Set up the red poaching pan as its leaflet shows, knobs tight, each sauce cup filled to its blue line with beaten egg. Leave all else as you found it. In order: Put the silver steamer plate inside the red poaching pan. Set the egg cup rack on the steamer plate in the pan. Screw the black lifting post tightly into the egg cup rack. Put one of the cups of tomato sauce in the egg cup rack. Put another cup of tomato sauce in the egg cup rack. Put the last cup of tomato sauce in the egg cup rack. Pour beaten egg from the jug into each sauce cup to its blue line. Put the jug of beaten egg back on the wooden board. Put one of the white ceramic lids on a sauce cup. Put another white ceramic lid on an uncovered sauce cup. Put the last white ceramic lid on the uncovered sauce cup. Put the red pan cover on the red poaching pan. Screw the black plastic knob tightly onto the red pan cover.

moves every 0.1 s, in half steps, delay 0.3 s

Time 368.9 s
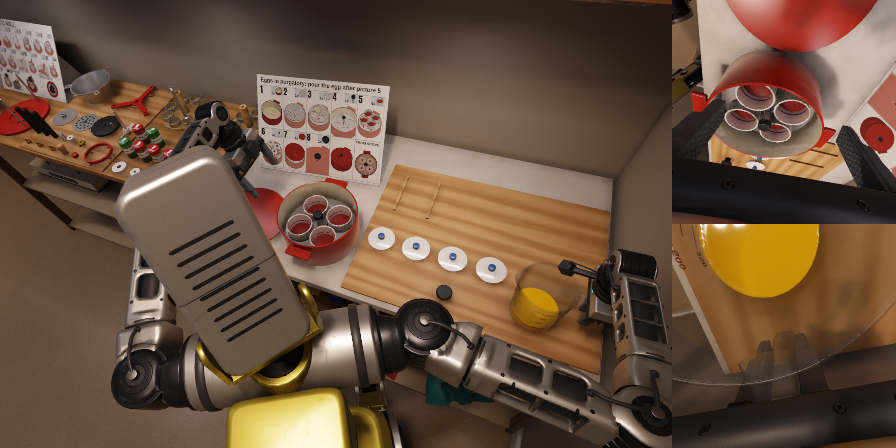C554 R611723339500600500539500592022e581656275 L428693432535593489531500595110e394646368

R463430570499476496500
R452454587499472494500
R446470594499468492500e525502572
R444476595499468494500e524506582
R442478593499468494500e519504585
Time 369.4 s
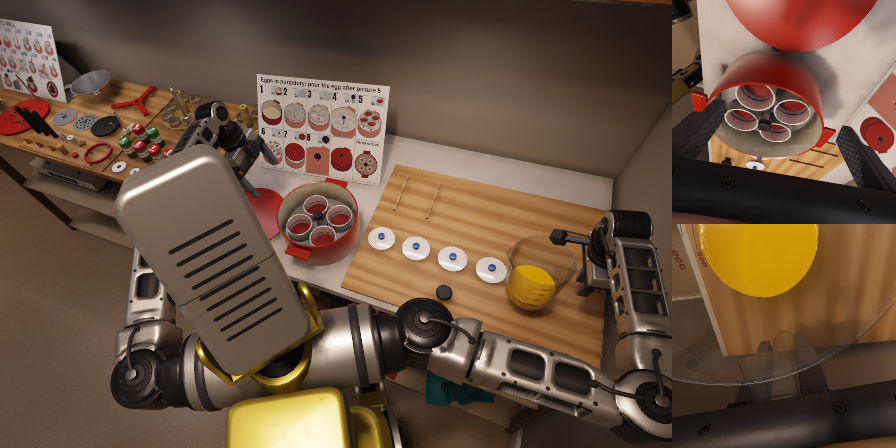C554 R605704351505600499526500597022e583653280 L428693432535593489531500595110e393645368

R440480593499470494500e514504590
R438480592501470492500e510510591
R436480592503470494500
R433480589501470494500
R433480587501472494500
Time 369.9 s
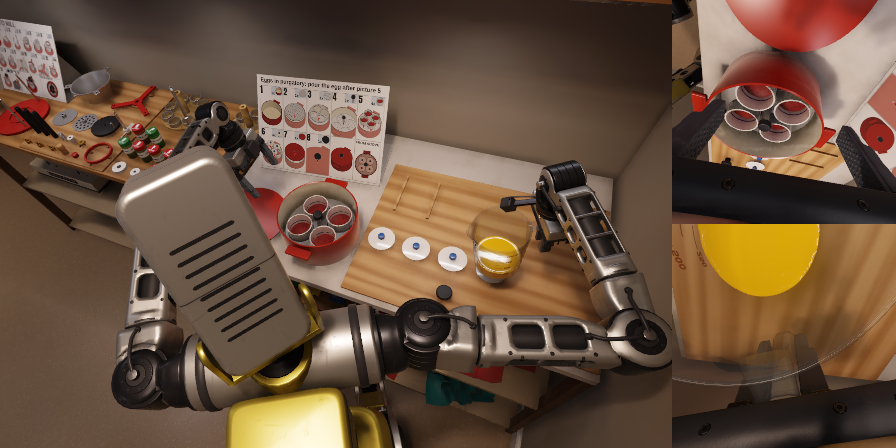C554 R590698376514599500497500600022e589653302 L428693432535593489531500595110e394646368

R431480589503472494500
R429480587503472494500
R426480584503472494500
R426480582503472494500
R424480582503472494500
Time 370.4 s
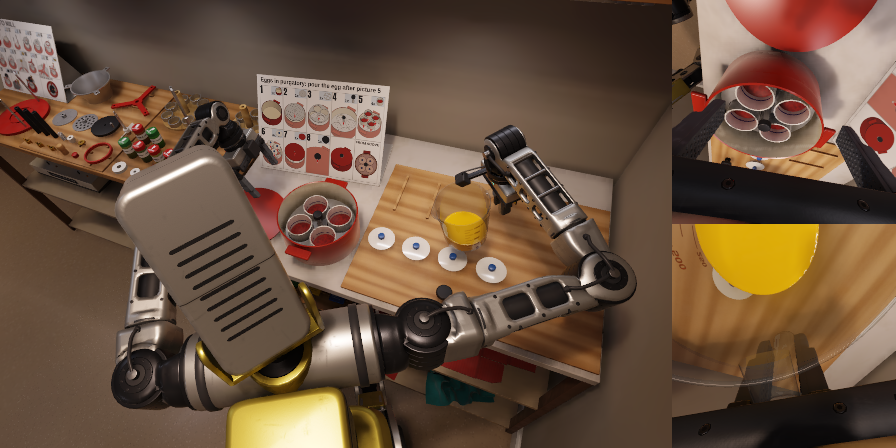C554 R572693399520598506471500596022e587655328 L428693432535593489531500595110e394646368

R422480581505472495500
R420482579505472495500
R419482577505474495500
R417480574505474493500e437482566
R415480574507474493500
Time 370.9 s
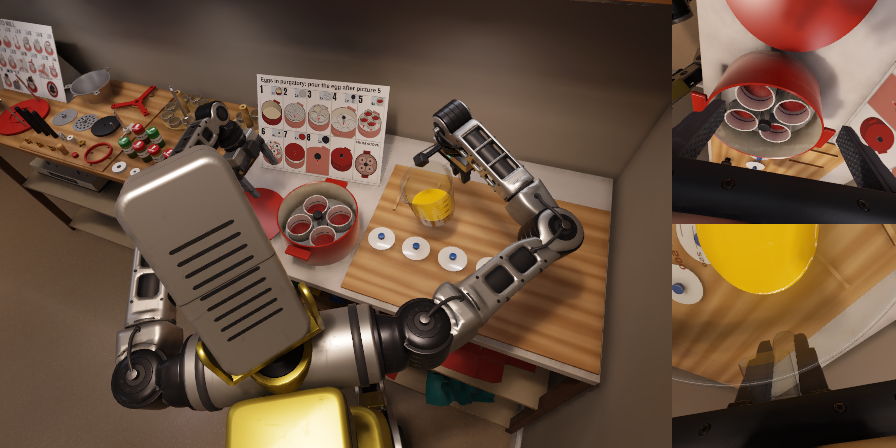C554 R552689421525596515447500585022e576656352 L428693432535593489531500595110e394646368

R416478572510474492500
R416478568510474492500
R419478562512476492500
R422480557512480490500
R425480553514480490500
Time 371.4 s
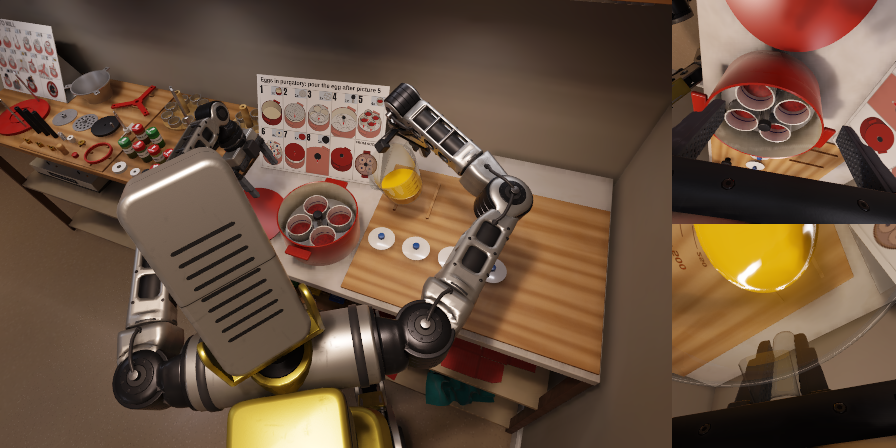C554 R530684441527592528429500570022e559653369 L428693432535593489531500595110e394646368

R424480551514480490500
R424480549516480489500
R422480547521480488500
R421478542523482488500
R417478540525482488500
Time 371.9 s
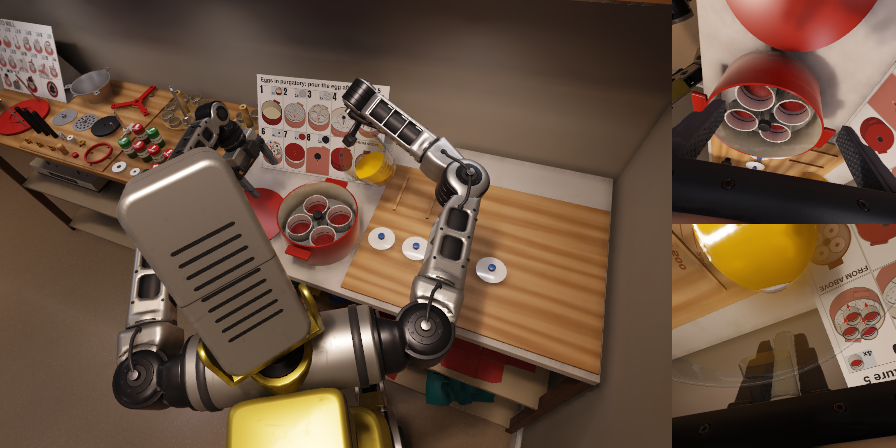C554 R509679456530585544417500555022e541649378 L428693432535593489531500595110e394646368

R416478537525482488500
R417478533524480490500
R413478531526480491500
R414480527526480491500
R425486521522484492500
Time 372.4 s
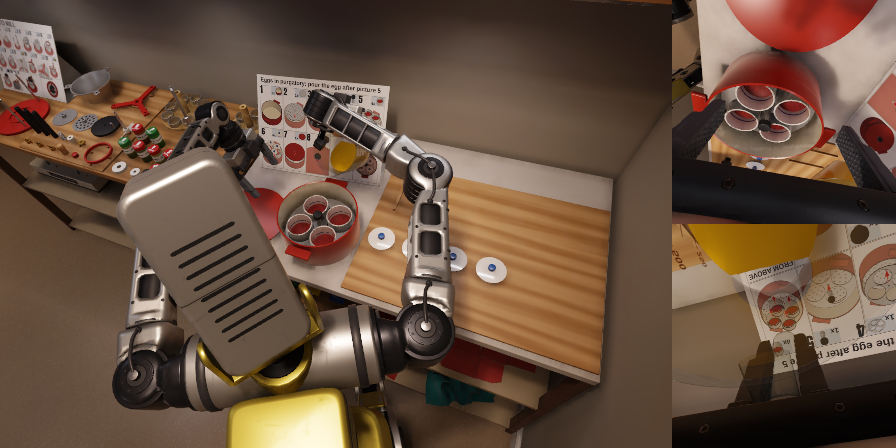C554 R490675466530570564409500542022e525648382 L428693432535593488531500595110e394646368

R445490514517488495500
R470494507511492498500
R491496502
hold
hold
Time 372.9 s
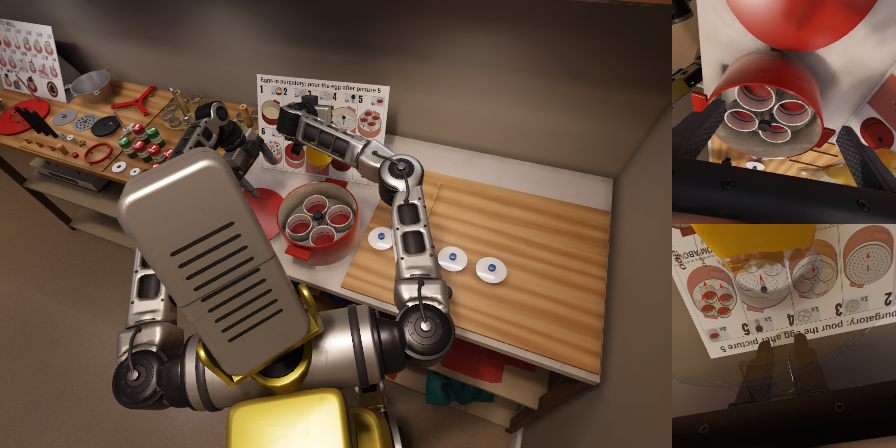C554 R469671473524552582404500528022e512648383 L428693432535593488531500595110e394646368

hold
hold
hold
R500498498
hold
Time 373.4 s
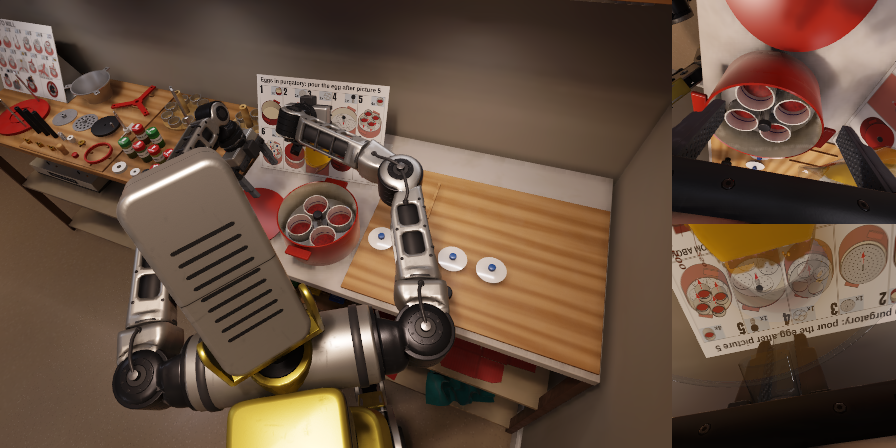C554 R468670473522551583403500526022e512648383 L428693432535593488531500595110e394646368

hold
hold
hold
hold
hold
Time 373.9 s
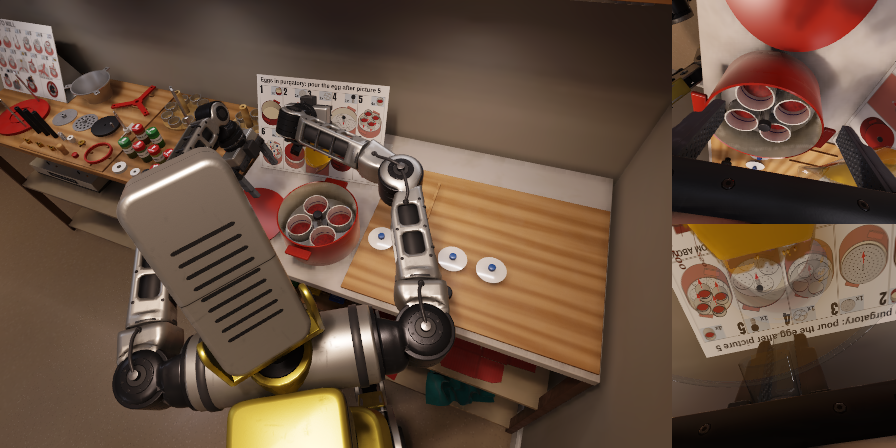C554 R468670473522551583403500526022e512648383 L428693432535593488531500595110e394646368

hold
hold
hold
hold
R499490494504500499500
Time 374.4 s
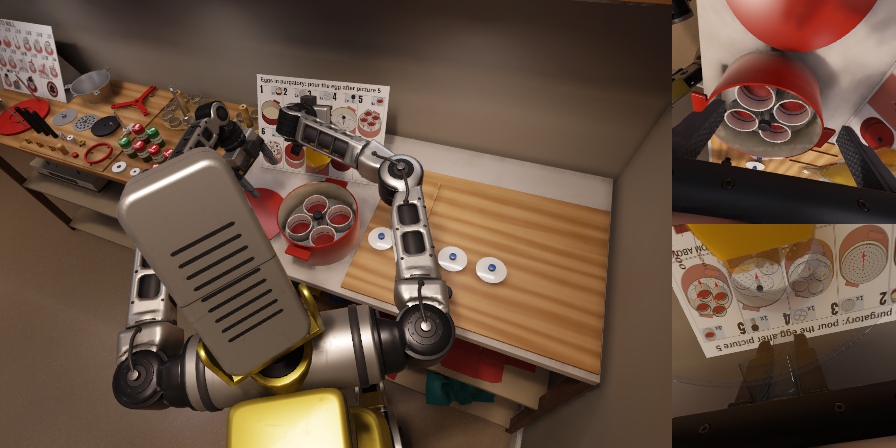C554 R468670473522551583403500526022e512648383 L428693432535593488531500595110e394646368

R498482489511500498500
R497478485513500498500
R497480485513500498500
R496484489511500498500
R497488493507500497500
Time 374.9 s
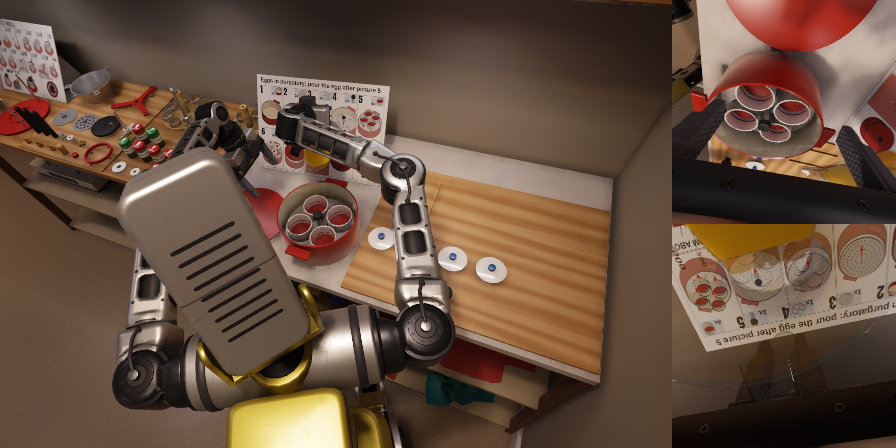C554 R468668472523546586403500526022e513647383 L428693432535593488531500595110e394646368

Re502490498
R500496498
hold
R500498498500500500500
hold
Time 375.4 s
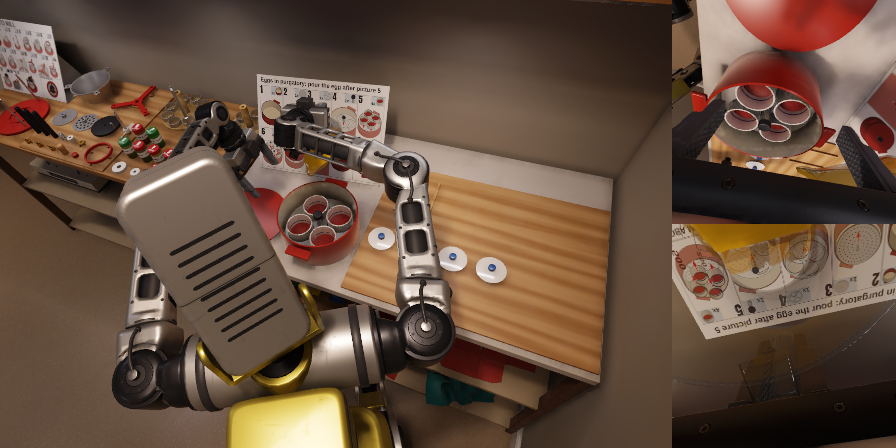C554 R467665470524540589403500526022e515646383 L428693432535593488531500595110e394646368

R500496498502500500500
hold
hold
R498498498500500498500
hold
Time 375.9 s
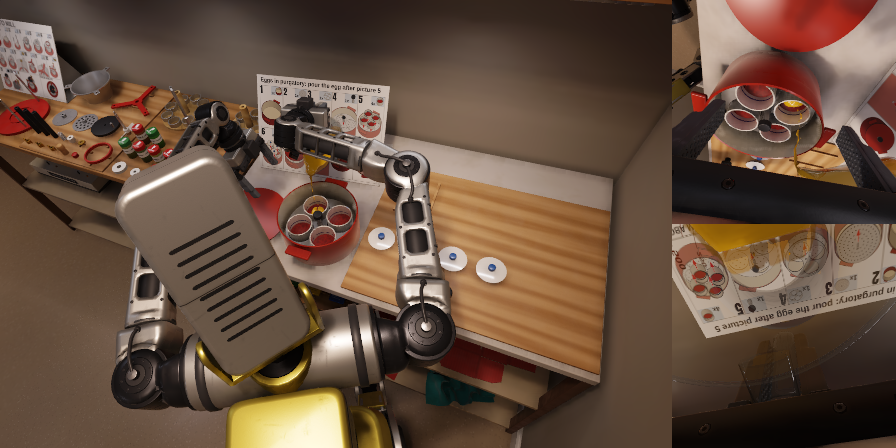C554 R467665470524539589403500526022e515645383 L428693432535593488531500595110e394646368

hold
hold
hold
R499494496504500501500
R499490492506500499500
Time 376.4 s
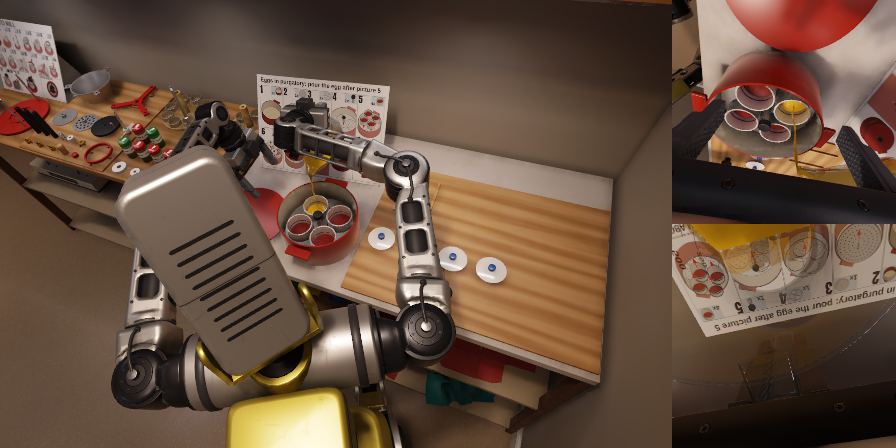C554 R467665470524539589403500526022e515645383 L428693432535593489531500595110e394646368

hold
hold
R498498498
hold
R498496498502500500500
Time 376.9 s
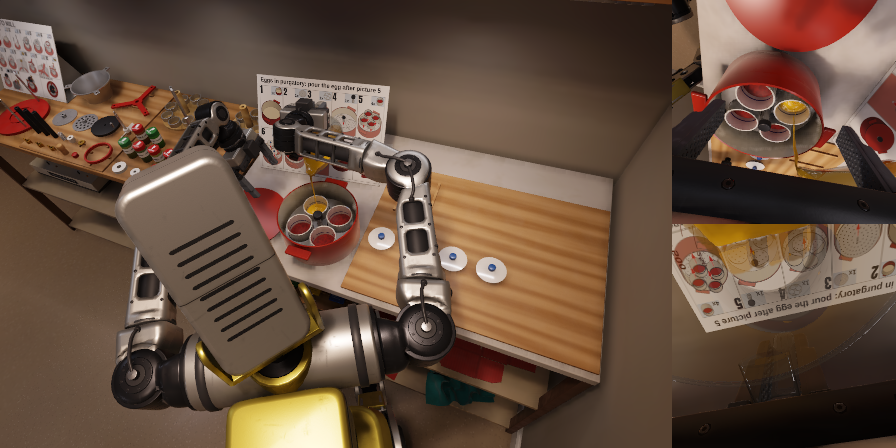C554 R467664469524536590403500526022e516645383 L428693432535593489531500595110e394646368

hold
hold
hold
R500498498
hold
